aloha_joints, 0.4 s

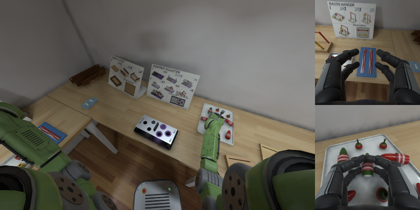R joints 26 -18 44 68 140 48 -69, 554 -509 37, 58 -62 -53, -73 -68 0, 0, tips 19 -10 142, 18 3 139, -18 21 146, -18 -21 146. L joints 51 -12 78 65 140 93 -107, 414 681 314, 35 74 -58, 91 -43 0, 40, tips 18 28 147, 18 -28 147, -18 -28 147, -18 28 147. Torso joints 756. Base. Camera 110 -3 739, 65 -3 -76, -5 -100 0
[0.883, -0.210, 1.370, 1.139, 2.450, 1.624, -1.866, 0.31, 0.018, 0.028, 0.147, 0.018, -0.028, 0.147, -0.018, -0.028, 0.147, -0.018, 0.028, 0.147, 0.448, -0.309, 0.766, 1.179, 2.440, 0.829, -1.205, 0.00, 0.019, -0.010, 0.142, 0.018, 0.003, 0.139, -0.018, 0.021, 0.146, -0.018, -0.021, 0.146, 0.756, 0.000, 0.000, 0.000]

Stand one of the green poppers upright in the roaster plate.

[0.883, -0.210, 1.370, 1.139, 2.450, 1.624, -1.866, 0.32, 0.018, 0.028, 0.147, 0.018, -0.028, 0.147, -0.018, -0.028, 0.147, -0.018, 0.028, 0.147, 0.449, -0.348, 0.851, 1.232, 2.457, 0.933, -1.300, 0.22, 0.019, -0.022, 0.147, 0.018, 0.021, 0.147, -0.018, 0.022, 0.146, -0.018, -0.022, 0.147, 0.756, 0.000, 0.000, 0.000]
